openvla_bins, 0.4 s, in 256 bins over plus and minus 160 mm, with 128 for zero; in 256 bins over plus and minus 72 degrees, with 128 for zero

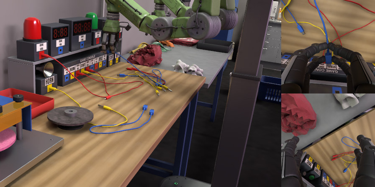R 97 -349 1901, -9 94 32, 62 30 -73, 126, tips 18 -74 147, 18 74 147, -18 74 147, -18 -74 147. L -145 -204 1513, -11 93 34, -25 30 -92, 0, tips 19 5 144, 18 -7 144, -18 -11 146, -18 15 146. Base. Camera 461, 9 -94 -32

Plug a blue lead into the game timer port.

128 128 128 128 128 128 255 128 128 128 128 128 128 128 128 128 128 128 128 79 116 108 127 137 132 0 128 128 128 128 128 128 128 128 128 128 128 128 128 128 128
